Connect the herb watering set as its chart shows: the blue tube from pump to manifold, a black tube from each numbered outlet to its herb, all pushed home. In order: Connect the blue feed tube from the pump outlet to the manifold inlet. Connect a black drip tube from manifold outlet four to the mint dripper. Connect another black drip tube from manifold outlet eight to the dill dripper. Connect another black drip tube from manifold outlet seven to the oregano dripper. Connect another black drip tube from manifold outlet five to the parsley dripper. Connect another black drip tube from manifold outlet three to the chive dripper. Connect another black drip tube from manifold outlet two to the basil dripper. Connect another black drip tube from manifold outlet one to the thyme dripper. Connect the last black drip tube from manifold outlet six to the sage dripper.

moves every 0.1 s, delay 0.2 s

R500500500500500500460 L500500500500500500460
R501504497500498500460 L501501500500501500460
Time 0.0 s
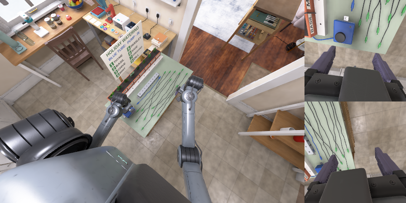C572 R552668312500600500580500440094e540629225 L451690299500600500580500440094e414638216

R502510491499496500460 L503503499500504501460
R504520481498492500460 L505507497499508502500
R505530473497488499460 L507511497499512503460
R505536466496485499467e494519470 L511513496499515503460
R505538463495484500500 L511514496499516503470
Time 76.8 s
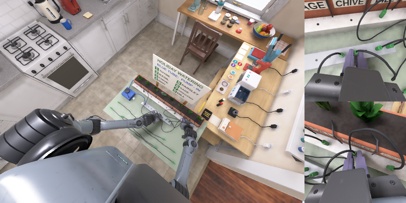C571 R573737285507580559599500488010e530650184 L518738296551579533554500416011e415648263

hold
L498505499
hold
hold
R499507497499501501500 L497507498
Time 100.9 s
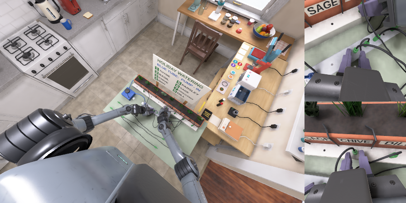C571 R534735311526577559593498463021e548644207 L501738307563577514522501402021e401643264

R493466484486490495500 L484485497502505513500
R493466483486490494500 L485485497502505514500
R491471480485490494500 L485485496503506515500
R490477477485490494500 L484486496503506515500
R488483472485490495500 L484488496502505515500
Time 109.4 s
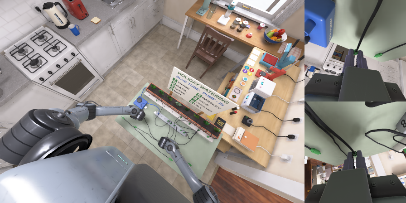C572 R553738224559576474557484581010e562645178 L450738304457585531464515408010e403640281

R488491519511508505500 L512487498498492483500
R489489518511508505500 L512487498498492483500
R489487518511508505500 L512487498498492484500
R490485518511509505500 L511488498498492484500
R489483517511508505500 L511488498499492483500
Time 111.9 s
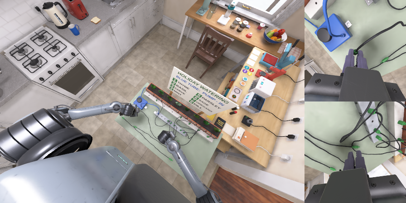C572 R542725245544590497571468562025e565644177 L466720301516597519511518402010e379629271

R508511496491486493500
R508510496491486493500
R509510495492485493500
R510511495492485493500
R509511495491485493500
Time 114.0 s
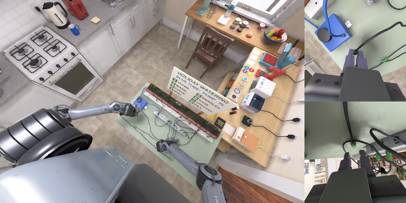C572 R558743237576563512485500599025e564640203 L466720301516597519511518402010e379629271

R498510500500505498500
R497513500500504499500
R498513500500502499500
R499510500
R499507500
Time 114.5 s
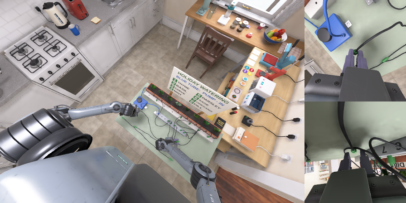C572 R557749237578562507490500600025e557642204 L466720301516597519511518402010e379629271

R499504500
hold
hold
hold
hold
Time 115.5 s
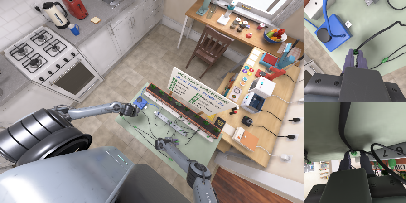C572 R557750237579561507490501600025e554643205 L467720301516597519511518402010e379629271

hold
hold
hold
hold
hold
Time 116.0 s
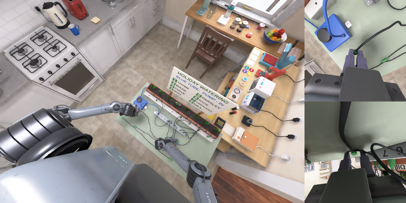C572 R557750237579561507490501600025e554643205 L467720301516597519511518402010e379629271

hold
R502499500501500501494
R503496500
R503496504501499501495
R501498508
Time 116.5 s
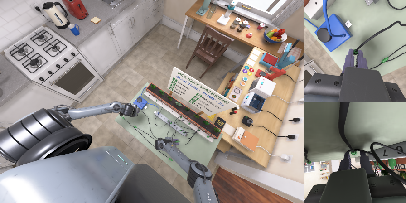C572 R557749237579561507490500600021e556642204 L466720301516597519511518402010e379629271

R498500510
R496501509
R496504504
R497507499
R499506498
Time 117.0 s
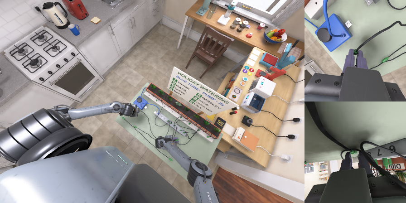C572 R557749241578561508490500599020e554642206 L466720301516597519511518402009e379629271

hold
hold
hold
R498502498
R497501498
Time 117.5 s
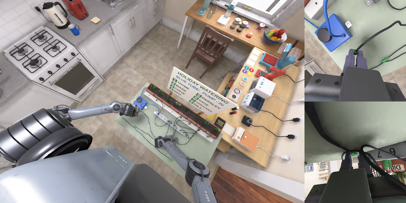C572 R556750241579561508489500599020e552643207 L466720301516597519511518402009e379629271

R497503498
hold
hold
hold
R496502498
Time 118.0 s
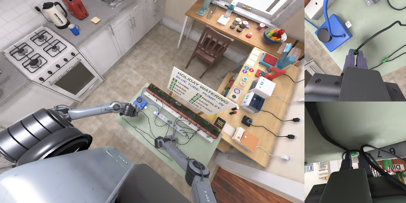C572 R556750241579561508489500599020e552643206 L467720301516597519511518402009e379629271

hold
R496503498
hold
hold
R497504499500501501490
R497504499500501501490
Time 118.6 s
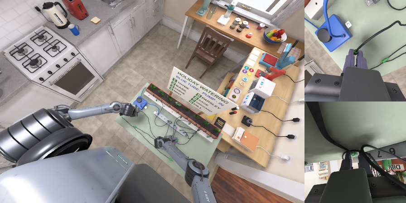C572 R556750241579560508489500599020e552643206 L467720301516597519511518402009e379629271

R497503498500500502490
hold
R497503499501500502491
R497503501501500502494
R497503501501500502494
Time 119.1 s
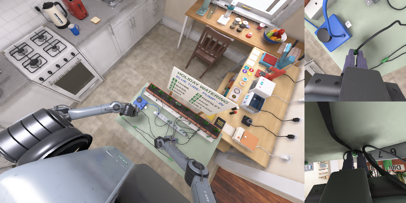C572 R556750240579560508490501599012e552643206 L467720301516597519511518402009e379629271

R497503501501500502494
hold
hold
R497499500502502502500 L500497500
R496494500504504503500 L503494499500499499500
R495488500506507505500 L508491498500499498500
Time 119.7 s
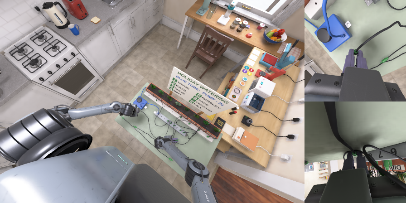C572 R555750240579561507491500600011e553643206 L467720301516597519511518402009e379629271

R495483500508510507500 L513488497500499497500
R494481502510511508500 L518484496500498496500
R492480503511511508500 L521482494499498496500
R491480506511512508500 L524480494499498496500
R489479510511512508500 L525479494500498496500
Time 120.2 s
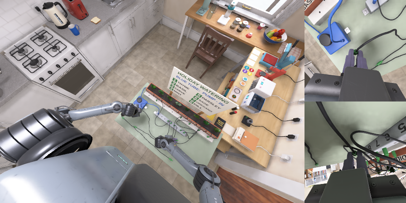C572 R551739241570571505512482598011e564641199 L476711298522596519515516402010e381631269

R487477512511512509500 L524479494500498496500
R487475513511512509500 L524479495499498495500
R488473514511512508500 L524480497499498495500
R487474514511511508500 L523482501500498496500
R487480513511511508500 L521485507500498496500
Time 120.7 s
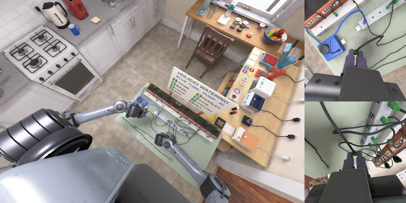C572 R544726248558581506538467587011e570640190 L489700296529594519520514403010e388637265

R487486514511512509500 L520488513499498496500
R486492514511512509500 L518491520499498496500
R487496513511511509500 L516493525500498495500
R487498513511511509500 L513496528500497495500
R487499513511512509500 L511498528499497496500
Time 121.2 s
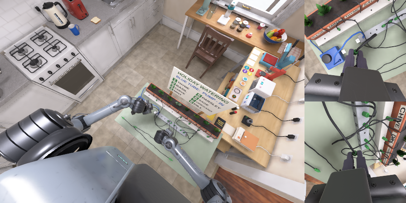C572 R537720255545588512562459567011e570641187 L499694306536591520525511404010e399643263

R487499512511512509500 L507501528500498496500
R487499513511511509500 L501504529500498496500
R486499512511511509500 L494508528500498495500
R487499512511511509500 L491511527500498495500
R487499512511512509500 L487513527500498496500
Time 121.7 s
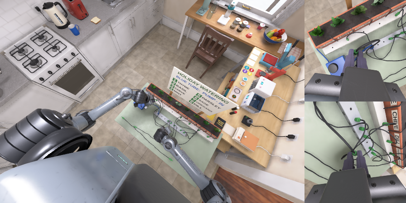C572 R530719262535591521579460545011e569641187 L500696320542588521530508405010e402644269

R488499512511512508500 L487514527500498496500
R488499513511511509500 L486514527500498496500
R488499512511511509500 L487515526499498495500
R489499511511512509500 L488517524499498495500
R491499513511512509500 L489520521500497496500
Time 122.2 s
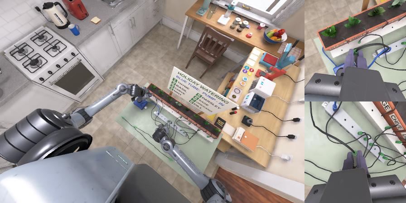C572 R523719268525591533593468518011e570641188 L493704335548585522534505406010e399641272

R497501513511511509500 L491523517500497496500
R503503514511511508500 L492526513500498496500
R508508514511512508500e501499500 L494528511500498496500
R509512515511512509500e498501499 L495528509500498497500
R510514515511511509500 L498526507500498497500
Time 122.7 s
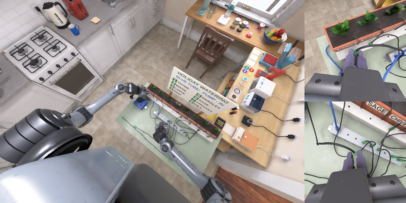C572 R523721276519586548598485488011e570640189 L488719344554581524538501408010e401641273

R509515515510510508500 L500524506
R508517515508508506500 L501520504500499499500
R507517515506506505500 L502515503
R505515511503503503500 L502510501
R503512507501501501500 L502506500
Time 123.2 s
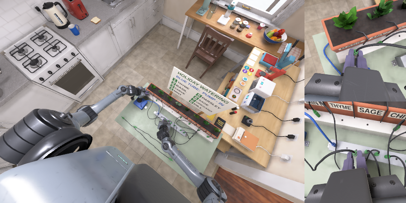C572 R528730285517580557596500472011e565643189 L488730347556579525540500408009e406643275

R502506504 L501503500
R500502501
hold
hold
hold
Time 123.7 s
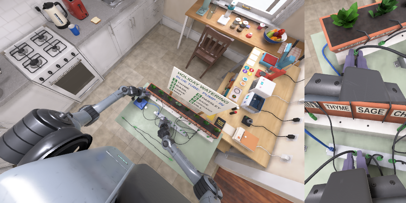C572 R528732286517580558596501472011e563644190 L489731347556579525540500408009e408643276

hold
hold
hold
hold
hold
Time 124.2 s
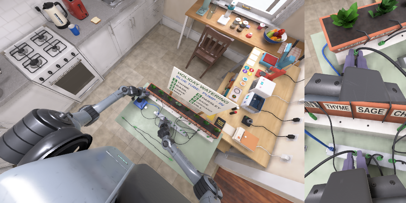C572 R528732286517580558596501472011e563644190 L489731347556579525540500408009e408643276

R500506501 L500507500
R500512502 L500513499
R500512501 L501513499
R500510500 L500511500
R500508500 L500508500
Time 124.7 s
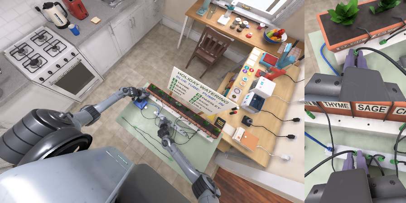C572 R528736287517580558596500472011e560644191 L489735347556579525540500408009e410644276

R500507499 L500507500
R500506499499500500500 L500507499499500501500
R499506499 L499507498
R500505498 L499506498
R500504498499500500500
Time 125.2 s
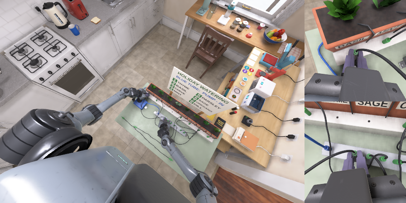C572 R528739287517580557596500471011e558645192 L489738347556579524540500408010e412644277

hold
hold
R500507498e500500504 L499507497
R500509497498499500500 L498510496499500502500
R500510496497499500500 L497512495498500503500
R500513494 L496515493
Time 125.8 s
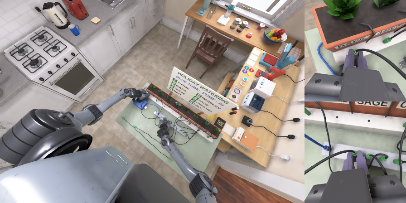C572 R528740287517580557596500472011e558645193 L489739347556579524540500408010e412644277

R500515492496500500500 L495518491497500504500
R500518490495500500500 L494520490497500505500
L494520489
hold
R500514490495499501500
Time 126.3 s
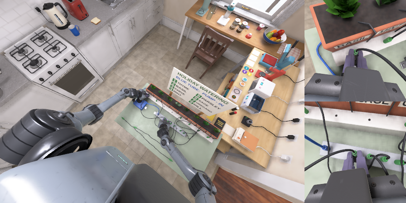C571 R528742287517580557596500471011e557645193 L489740347556579524540500408009e413644277

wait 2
R500515490 L493517489
R500516489 L493519489
L493519489496500505500
R500515490 L493517489497500505500
R500508495497500500500 L496509494498500503500
R500501500499500500500 L499502499499500500500
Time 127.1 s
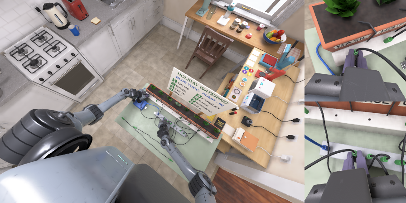C571 R528742287517580557596500472011e557645192 L489740347556579524540500408010e413644277

R500499501500500500500 L500500501
hold
L500499501500500500500
hold
hold
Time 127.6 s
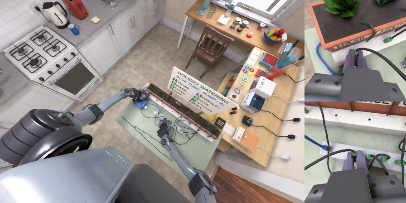C572 R528741287517580557596500472011e557645193 L489740347556579524540500408009e413644278

R500499501500500500510 L500499501500500500512
hold
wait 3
R500501499
L499502498
hold
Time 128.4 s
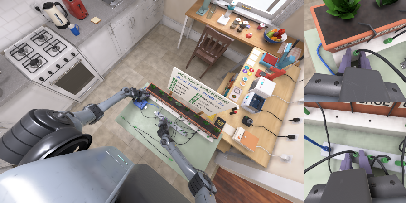C572 R528741287517580557596500472021e557645193 L489740347556579524540500408021e413644278

hold
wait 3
L501501500
hold
hold
hold
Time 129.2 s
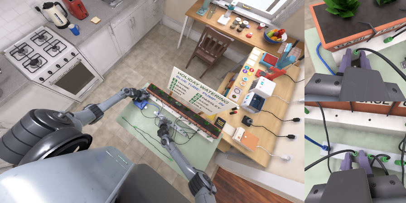C572 R528741287517580557596500472021e557645193 L489740347556579524540500408021e414644278

R499498499 L497497499
R499496498 L495492497
R498493495 L494482495500501501500
R498489493499499499500 L496472493500502502500
R498485493497498499500 L500461492500502503500
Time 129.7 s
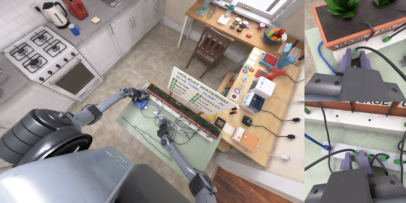C572 R528739286517580557596500472021e559645192 L488736346556580524539500408021e409644276

R499483494495497498500 L505454491500502504500
R499481495493496497500e514494499 L508452489501503505500
R499480495492495497504 L510453486501503505500
R499482494491494497500 L513460478501504505500
R500487490490493497500 L516468470501504505500
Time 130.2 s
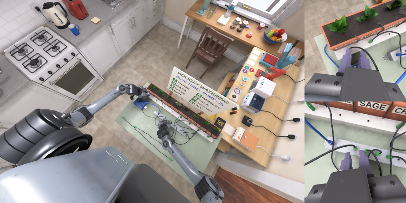C572 R527729282517586549598492480021e565642190 L491709339549584522534505406021e399641274

R502492486490493497500 L519474462500503505500
R503497483490493497500 L520477459500503505500
R503502481490493496500 L516481457501503505500
R503504480490493496500 L509485457501503505500
R502505478490494497500 L497494456500503505500
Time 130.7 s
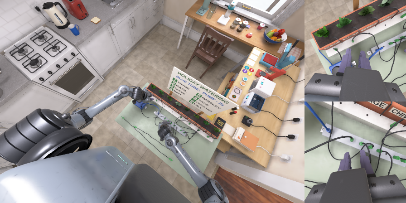C572 R528726273517592534598483496025e567642186 L500696317542588521528509404021e400642269

R503505478490494497500 L486502457500503505500
R503506478490493497500 L476509460501504505500
R503506479490493496500 L471513466501504505500
R504505479490494496500 L466520477501503505500
R503505479490494497500 L462526487501503505500
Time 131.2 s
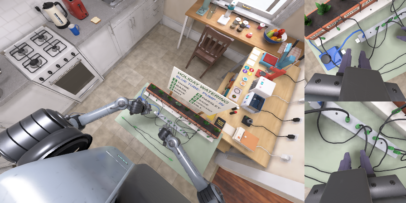C572 R530729261520596519597477512025e565643181 L489699296535592519521513403021e388638263

R503506478490493497500 L459530494501503505500
R503506478490493496500 L458531497501503505500
R504505479490493496500 L458532499501503505500
R503505479490493497500 L458532499501503505500
R503505479490494497500 L459531498501503506500
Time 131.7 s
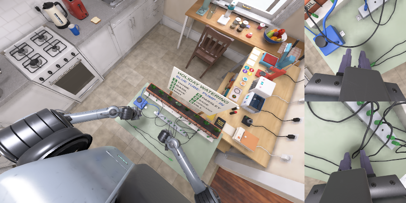C572 R532732251525597505593475527025e562645177 L469714293527594519514516402021e374626265

R503505478490494496500 L461529498501504507504
R504505478490493496500 L468523499501505509500
R504506478490493496500 L475518499502507511500
R504506478490493496500 L482513499502508513500
R503505479490494497500 L485509499502509515500
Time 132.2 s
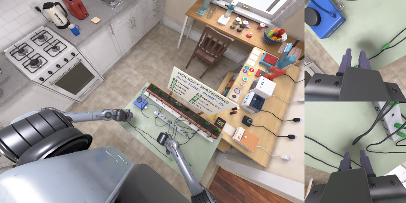C572 R534735237533594489586475545025e558646175 L449729292512597520500520402025e370622267

R503505479490494497500 L488508499503509516500
R503505478490493496500 L488508499503509516500
R503505478490493496500 L488508499503509516500
R503505479490494497500 L487508500503509516500
R503506478490493497500 L487509499503509516500
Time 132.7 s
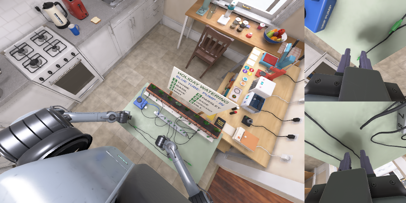C572 R536737227540589478579479558025e555647173 L443733292490596524479522405025e376626271

R503506477490493496500 L487509499503509515500
R503506478490493496500 L488508499502509515500
R503505479490494497500 L487508499502509516500
R504505478490494497500 L487509498503509516500
R504505477490493496500 L488509499503509515500
